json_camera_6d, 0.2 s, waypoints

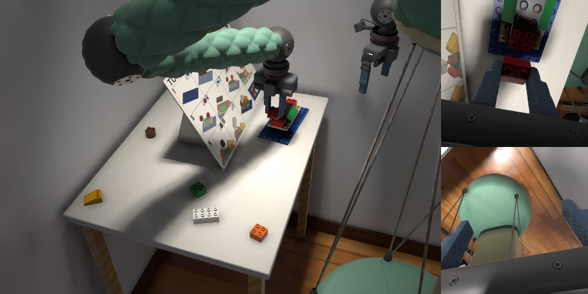R 440 -191 1270, 5 76 64, 70 -48 52, 110. L 155 -105 1270, 5 76 64, 88 27 -39, 30. Base. Camera 1548, -5 -76 -65
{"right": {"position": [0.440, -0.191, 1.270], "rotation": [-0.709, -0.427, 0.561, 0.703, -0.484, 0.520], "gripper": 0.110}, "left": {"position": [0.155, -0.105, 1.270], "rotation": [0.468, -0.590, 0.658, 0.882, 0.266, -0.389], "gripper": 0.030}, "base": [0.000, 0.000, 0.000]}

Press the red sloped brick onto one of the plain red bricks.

{"right": {"position": [0.440, -0.192, 1.270], "rotation": [-0.709, -0.427, 0.561, 0.703, -0.484, 0.521], "gripper": 0.110}, "left": {"position": [0.172, -0.112, 1.291], "rotation": [0.461, -0.590, 0.663, 0.886, 0.267, -0.379], "gripper": 0.000}, "base": [0.000, 0.000, 0.000]}
